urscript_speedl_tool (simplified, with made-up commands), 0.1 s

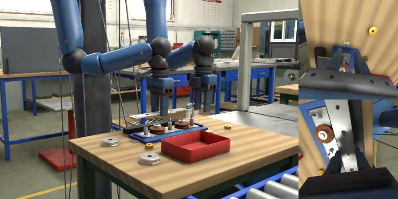R 37 240 1136, -1 100 0, -60 0 80, 40. L 196 233 1176, 0 100 0, 61 0 -80, 36. Base. Camera 1191, 0 17 99, 100 0 0

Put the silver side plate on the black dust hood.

right: speedl(in_tool([0.000, 0.108, 0.120, 0.00, 0.00, 0.00]), a=5)
right: rq_move(176)
left: speedl(in_tool([0.000, 0.000, 0.000, 0.00, 0.00, 0.00]), a=5)
left: rq_move(157)
set_base([0.000, 0.000, 0.00])
